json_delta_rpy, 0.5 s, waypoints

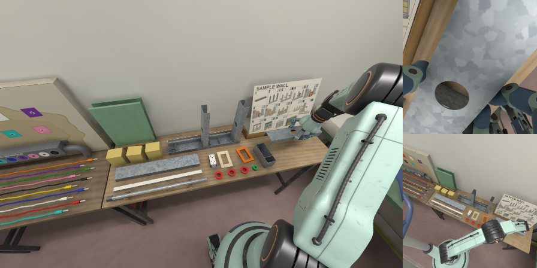R 421 -411 159, 16 6 -99, -99 1 -16, 50, tips 0 -52 146, 10 21 140, -10 21 140. Base. Head -12 50. Camera 45 194 759, 63 -13 -77, -21 -98 0

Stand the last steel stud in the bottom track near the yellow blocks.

{"arm": {"position": {"x": -0.3, "y": 0.0, "z": 1.5}, "rotation": {"roll": 0.0, "pitch": -0.1, "yaw": 0.0}, "grip": 0.25, "thumb": {"thumb_x": 0.0, "thumb_y": 40.5, "thumb_z": -11.0}, "index": {"index_x": -10.9, "index_y": -23.9, "index_z": -11.0}, "middle": {"middle_x": 10.1, "middle_y": -23.9, "middle_z": -11.0}}, "base": {"forward": -5.4, "left": 17.4, "turn_left": 0.0}}
